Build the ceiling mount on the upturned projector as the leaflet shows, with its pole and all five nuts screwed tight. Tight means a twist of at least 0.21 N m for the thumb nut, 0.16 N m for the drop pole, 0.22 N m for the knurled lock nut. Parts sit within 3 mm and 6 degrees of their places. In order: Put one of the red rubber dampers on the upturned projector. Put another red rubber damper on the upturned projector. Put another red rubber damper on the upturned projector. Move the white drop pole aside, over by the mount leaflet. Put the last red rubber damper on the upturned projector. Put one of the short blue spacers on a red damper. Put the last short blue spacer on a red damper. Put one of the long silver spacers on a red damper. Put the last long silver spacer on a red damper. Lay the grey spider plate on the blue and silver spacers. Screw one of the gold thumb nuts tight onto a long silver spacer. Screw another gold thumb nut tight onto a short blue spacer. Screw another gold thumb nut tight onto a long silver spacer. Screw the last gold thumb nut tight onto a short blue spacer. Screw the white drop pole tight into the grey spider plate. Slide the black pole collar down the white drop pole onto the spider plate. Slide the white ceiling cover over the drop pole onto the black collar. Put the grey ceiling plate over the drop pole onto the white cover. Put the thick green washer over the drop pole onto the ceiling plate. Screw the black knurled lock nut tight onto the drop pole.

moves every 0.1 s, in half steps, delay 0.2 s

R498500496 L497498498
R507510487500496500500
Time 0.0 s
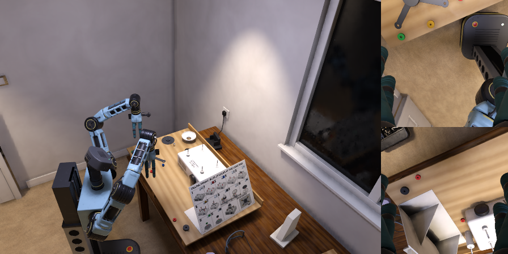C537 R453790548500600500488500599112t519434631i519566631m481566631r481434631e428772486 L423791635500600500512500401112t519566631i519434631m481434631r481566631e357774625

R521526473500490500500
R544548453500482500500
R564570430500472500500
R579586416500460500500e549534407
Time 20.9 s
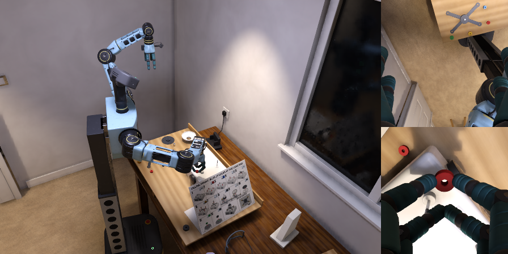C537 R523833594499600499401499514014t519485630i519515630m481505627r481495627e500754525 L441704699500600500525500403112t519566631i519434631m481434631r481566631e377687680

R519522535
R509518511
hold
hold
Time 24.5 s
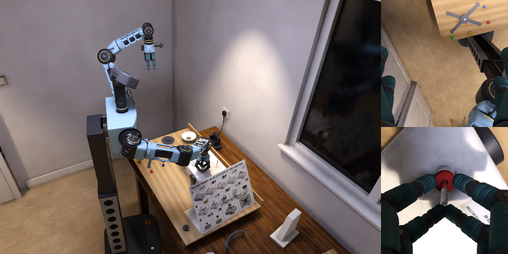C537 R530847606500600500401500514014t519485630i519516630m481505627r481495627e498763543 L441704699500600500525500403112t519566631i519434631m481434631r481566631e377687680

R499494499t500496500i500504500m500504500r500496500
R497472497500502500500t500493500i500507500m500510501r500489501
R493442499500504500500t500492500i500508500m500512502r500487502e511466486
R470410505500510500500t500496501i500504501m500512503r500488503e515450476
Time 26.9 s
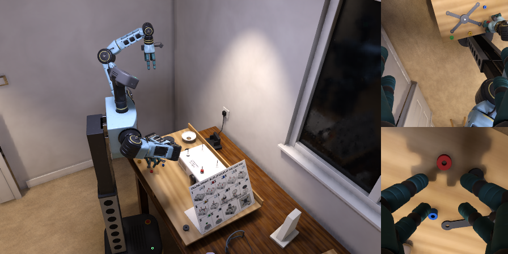C537 R445859628499600500421500562032t519476631i519524631m481524631r481476631e483777566 L441704699500600500525500403112t519566631i519434631m481434631r481566631e377686680

hold
R497518497
R498536496500500497500
R497554494
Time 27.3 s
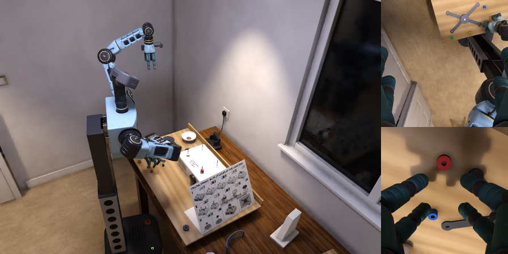C537 R445859628499600500421499562032t519476631i519524631m481524631r481476631e483777566 L441704699500600500525500403112t519566631i519434631m481434631r481566631e377686680

R498562496
R497562497e470534499
R497554497e470538494
R498536496e479530491
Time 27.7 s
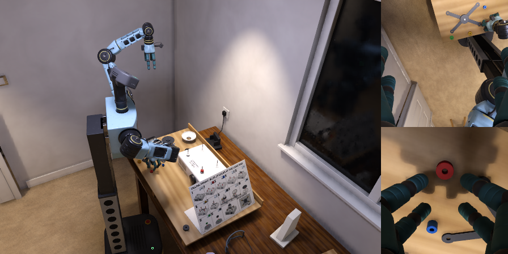C537 R445868627500600500421500562032t519476631i519524631m481524631r481476631e480781567 L441704699500600500525500403112t519566631i519434631m481434631r481566631e377686680

R498518496
hold
hold
hold
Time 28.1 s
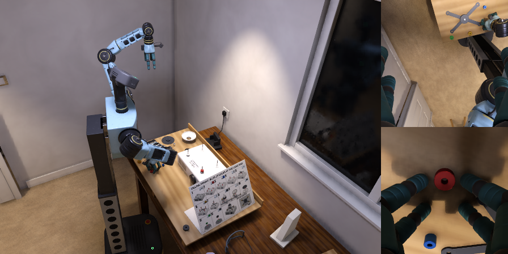C537 R445873627500600500421500562032t518476631i519524631m481524631r481476631e476785566 L441704699500600500525500403112t519566631i519434631m481434631r481566631e377686680

Rt500506500i500495500m500495500r500506500
Rt500512500i500489500m500489500r500512500
Ri500489500m500489500
Rt500510497i500487496m500487496r500513496
Rt500517492i500475488m500476488r500524488
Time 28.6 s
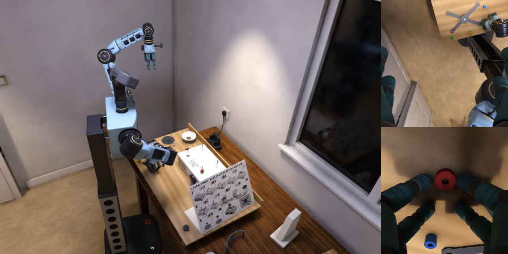C537 R445873627501600500421501562020t518482631i519518631m481518631r481483631e476786566 L441704699500600500525500403112t519566631i519434631m481434631r481566631e377686680

Rt500521489i500468482m500472483r500528483
Rt500520490i500470483m500480488r500520487
Rt500521490i500469483m500480488r500520487
Ri500468482m500479487r500521487
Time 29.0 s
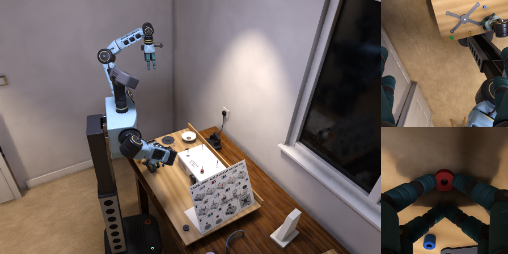C537 R445874627500600500421500562014t518485630i519515630m481506627r481495627e476786566 L441704699500600499525500403112t519566631i519434631m481434631r481566631e377687680

R501488499t500522490
R503462500
R522434515500502500500
R549416538500504500500
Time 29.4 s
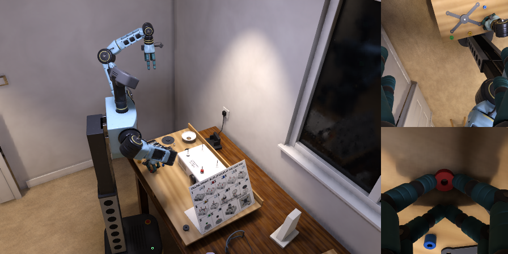C537 R445873627500600500421500562014t518485630i519515630m481506627r481495627e476786566 L441704699500600500525500403112t519566631i519434631m481434631r481566631e377686680

R578412560500506500500
R598416576500508500500t500521490m500480488r500520487
R613420582500510500500
R621422576500510500500
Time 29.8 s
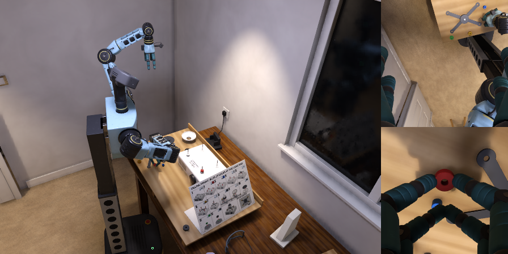C537 R453860634500600500423500564014t518485630i519516630m481506627r481495627e480781566 L441704699500600500525500403112t519566631i519434631m481434631r481566631e377686680

R629420564501510499500
R634420547501510499500
R639420530501512499500e513446521
R645422513501512499500
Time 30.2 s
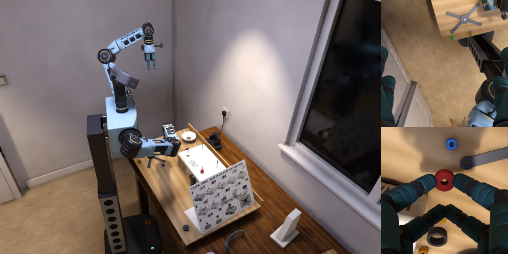C537 R473848646500600500427500568014t518485630i519516630m481506627r481495627e481773572 L441704699500600500525500403112t519566631i519434631m481434631r481566631e377686680

R646426500501510499500
R643430492501508499500
R623452489501506499500
R589488490501506499500
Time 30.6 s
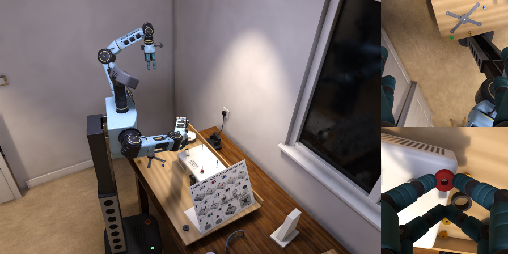C537 R497835649499600500431500572014t518485630i519516630m481506627r481495627e483765575 L441704699500600500525500403112t519566631i519434631m481434631r481566631e377687680

R554512493
hold
R508510497
Rt500520491
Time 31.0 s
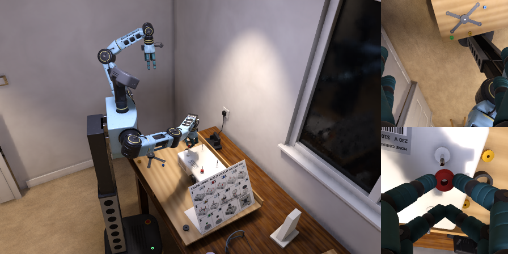C537 R511833648499600500433499574014t518485630i519516630m481506627r481495627e482761579 L441704699500600500525500403112t519566631i519434631m481434631r481566631e377687680

hold
hold
hold
R496496496 L497504497
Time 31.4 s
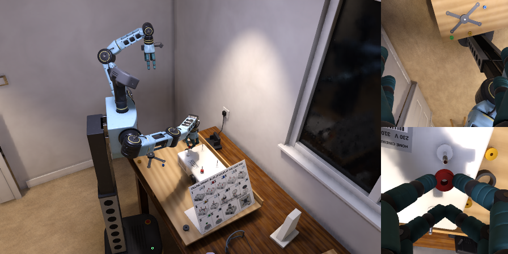C537 R512834648500600500433500574014t518485630i519515630m481506627r481495627e481762580 L441704699500600500525500403112t519566631i519434631m481434631r481566631e377687680

Re506504497 L497512497e501512501
Re511510494 L497522497e501524501
R498498496e513518493 L498530496e504534501
Re514524491 L498538496e504542501
Re514526491 L498544496e503546500
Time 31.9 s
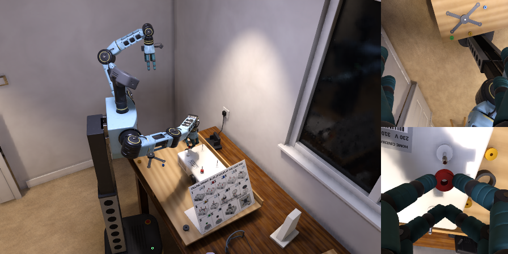C537 R512833648500600500433500574014t518485630i519515630m481506627r481495627e482762579 L441706699500600500525500403112t519566631i519434631m481434631r481566631e377688680

Re513528493 L498548496e503550500
Re511528494 L497548494e503550500
Re510528495 L497544494e503548500
Re507524498 L497540497e504542501
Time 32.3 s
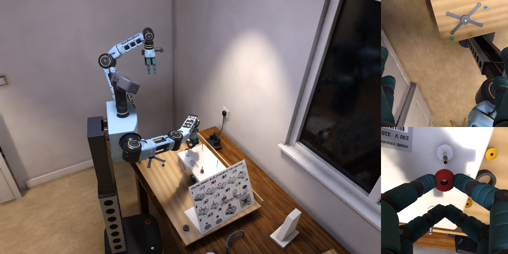C537 R512833648500600500433500574014t518485630i519515630m481506627r481495627e484766577 L441713699500600500525500403112t519566631i519434631m481434631r481566631e377695680

R498500496e503520500 L497532497e503534503
Re501514501 L497524497e503524503
hold
hold
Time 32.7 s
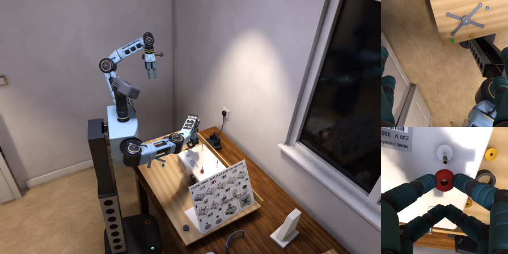C537 R512833648500600500433500574014t518485630i519515630m481506627r481495627e486771576 L441720699500600500525500403112t519566631i519434631m481434631r481566631e377702680

L498500496
hold
hold
R488502489
R478504482
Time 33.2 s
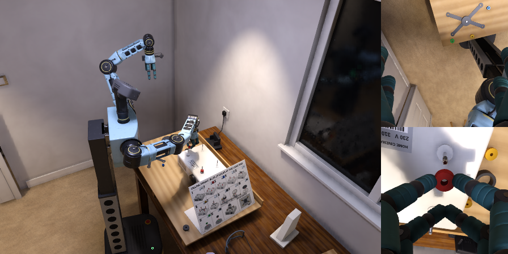C537 R512833648500600500433500574014t518485630i519515630m481506627r481495627e487771576 L441721699500600500525500403112t519566631i519434631m481434631r481566631e377704680

R477506481
R485510486
R494512492
R497516497
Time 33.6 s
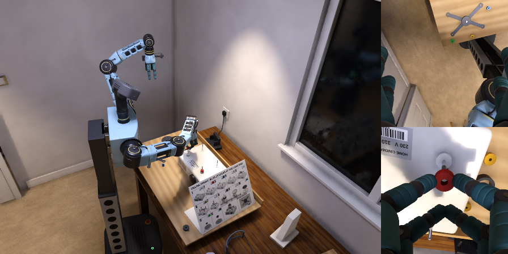C537 R509834646500600500433500574014t518485630i519515630m481506627r481495627e489772573 L441721699500600499525500403112t519566631i519434631m481434631r481566631e377704680

R497520497
R497526497
R498540496
R498550496
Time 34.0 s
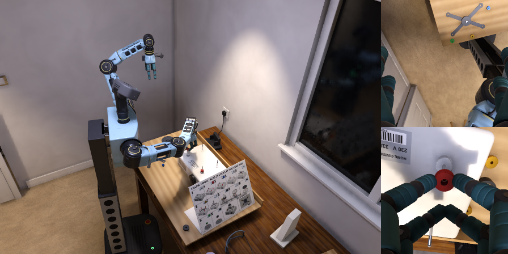C537 R509837646500600500433500574014t518485630i519515630m481506627r481495627e489774572 L441721699500600500525500403112t519566631i519434631m481434631r481566631e377704680

R498548496
R500538497
R499524499i500467481
R499516499
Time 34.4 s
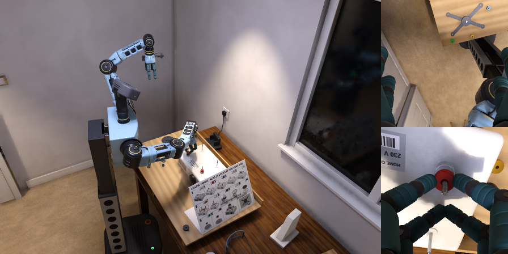C537 R509845646500600500433500574014t518485630i519515630m481506627r481495627e487777573 L441721699500600500525500403112t519566631i519434631m481434631r481566631e377704680

R497508497
hold
hold
hold
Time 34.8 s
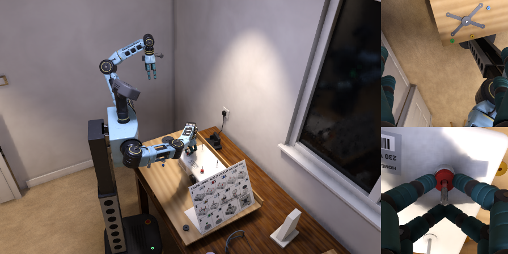C537 R509847646500600500433500574014t518485630i519515630m481506627r481495627e486779574 L441721699500600500525500403112t519566631i519434631m481434631r481566631e377704680

R497500497t500510496i500482492m500489494r500511494
R497498497499498499500t501500500i500501500m500499500r500499500
Rt500498500i500502500m500502500r500498500
R498494496499500499500t500496500i500504500m500504500r500496500
R500474494t500493500i500507500m500511501r500489501
R500450486t500492500i500507500m500512502r500487502
R497428453t500496501i500504501m500512503r500488503
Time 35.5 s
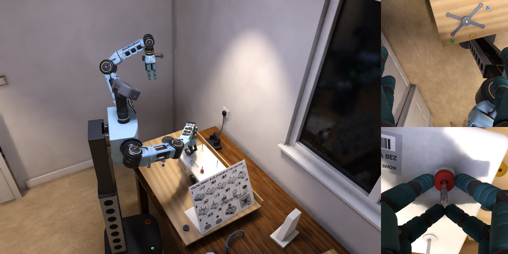C537 R509847646500600499432501574020t519482630i519518631m481508627r481492628e486778574 L441721699500600500525500403112t519566631i519434631m481434631r481566631e377704680

R495418415r500492502e564470398
R492416380m500505502r500495502e568468367
R492422357m500503501r500497501e558470351
R490426347e543474350
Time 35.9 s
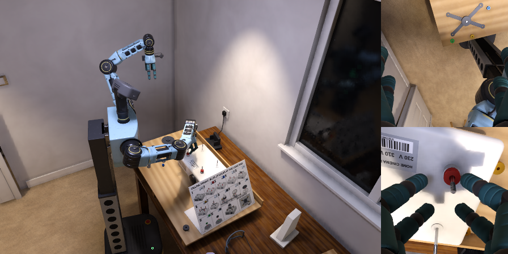C537 R509838641501600500433501574032t519475631i519524631m481521630r481479630e492775566 L441722699500600499525499403112t519566631i519434631m481434631r481566631e377704680

R491428346e527472349
R491430346r500499500e513470353
R491430346m500501500
R490430345
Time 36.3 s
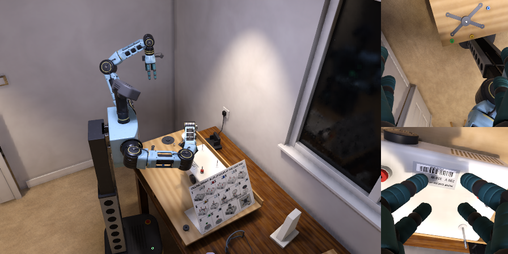C537 R508825618502600501433500574032t519476631i519524631m481523631r481477631e500771541 L441721699500600499525499403112t519566631i519434631m481434631r481566631e377704680

R491430343
R491430343
R490430345
R490430345
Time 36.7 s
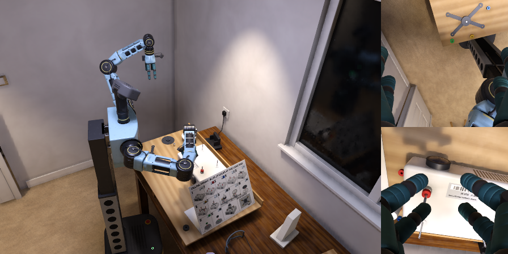C537 R507814594502600501433500574032t519476631i519524631m481524631r481476631e499766517 L441721699500600499525499403112t519566631i519434631m481434631r481566631e377704680

R491430346
R491432346
R491432346
R490430347
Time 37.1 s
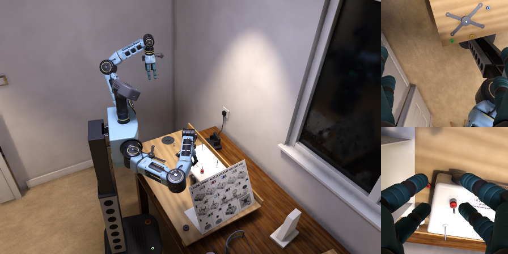C537 R506803569501600501433500574032t519476631i519524631m481524631r481476631e489762495 L441721699500600499525499403112t519566631i519434631m481434631r481566631e377704680

R490430347
R490432350
R490434359
R491444379
